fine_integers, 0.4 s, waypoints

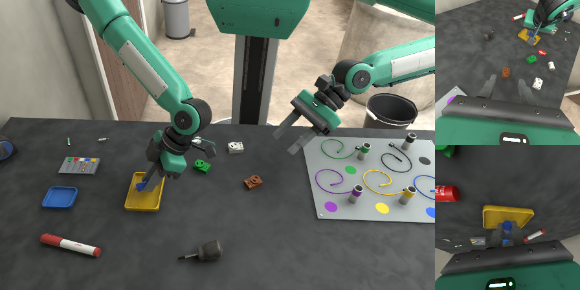R 699 -166 37, 32 -47 -82, 84 55 1, 20. L 568 141 116, 50 -59 -63, -76 -65 0, 50. Camera 1131 94 643, -69 -14 -71, -21 98 1
69861,-16578,3661,12274,22689,-3755,1961,56786,14103,11642,23198,-10750,11007,4984

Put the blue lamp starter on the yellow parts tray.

69388,-16248,2235,12264,22688,-3760,0,56821,14091,11610,23202,-10760,11018,4984
